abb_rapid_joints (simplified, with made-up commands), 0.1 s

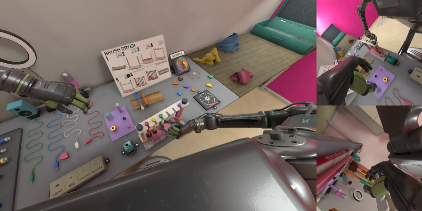R joints 30 72 -85 117 3 42 -56, 284 -108 132, 67 75 -3, -75 67 2, 19, tips 15 30 124, 24 64 125, 7 64 125, -10 40 66, -21 39 59. L joints 106 69 -99 113 128 -71 -58, 369 221 282, 0 -1 -100, 11 99 -1, 42, tips 15 -18 124, 24 -75 125, 6 -76 126, -10 -40 66, -22 -39 59. Torso joints 449. Base. Head -16 56. Camera 90 -19 626, 53 -15 -83, -27 -96 0
T_ROB_R: MoveAbsJ [30.5,72.3,-85.2,117.1,3.4,42.3,-55.5], v10, fine, tool0;
T_ROB_R: g_MoveTo 19.1;
T_ROB_R: Set_thumb [15.4,29.8,124.3];
T_ROB_R: Set_index [24.2,63.7,125.4];
T_ROB_R: Set_middle [6.8,64.1,124.8];
T_ROB_R: Set_ring [-9.8,40.2,65.6];
T_ROB_R: Set_little [-21.5,39.5,59.1];
T_ROB_L: MoveAbsJ [105.6,69.4,-99.2,112.7,127.9,-71.0,-57.8], v10, fine, tool0;
T_ROB_L: g_MoveTo 42.2;
T_ROB_L: Set_thumb [14.9,-18.2,124.3];
T_ROB_L: Set_index [23.8,-75.1,125.2];
T_ROB_L: Set_middle [6.3,-75.7,125.5];
T_ROB_L: Set_ring [-10.0,-40.0,65.8];
T_ROB_L: Set_little [-21.7,-39.5,59.4];
Set_torso [449.4];
Set_base [0.0,0.0,0.0];
Set_head [-15.6,56.4];

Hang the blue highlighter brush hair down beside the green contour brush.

T_ROB_R: MoveAbsJ [29.1,78.4,-85.1,117.5,4.1,46.6,-54.5], v300, fine, tool0;
T_ROB_R: g_MoveTo 18.9;
T_ROB_R: Set_thumb [15.5,29.7,124.3];
T_ROB_R: Set_index [24.1,63.8,125.4];
T_ROB_R: Set_middle [6.8,64.2,124.8];
T_ROB_R: Set_ring [-9.9,40.2,65.8];
T_ROB_R: Set_little [-21.3,39.6,59.1];
T_ROB_L: g_MoveTo 41.9;
T_ROB_L: Set_thumb [15.0,-18.0,124.3];
T_ROB_L: Set_middle [6.3,-75.8,125.5];
T_ROB_L: Set_ring [-10.0,-39.9,65.5];
T_ROB_L: Set_little [-21.5,-39.3,59.0];
Set_base [0.0,-0.1,0.0];
